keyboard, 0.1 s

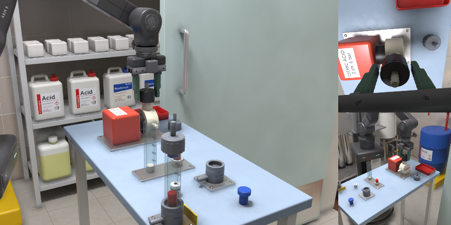R -67 329 1140, 0 100 0, 86 0 51, 58. Camera 470, 0 32 95, 100 -1 0

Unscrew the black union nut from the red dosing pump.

> e11
